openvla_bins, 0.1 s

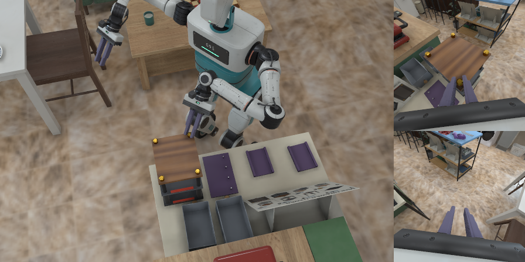R -457 -330 1966, -43 79 43, -71 -59 38, 28. L -32 10 1797, -30 87 38, -86 -42 28, 20. Base. Camera 1819, -3 -52 -85

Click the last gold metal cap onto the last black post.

128 128 128 128 128 128 55 128 129 130 128 128 128 0 128 128 128
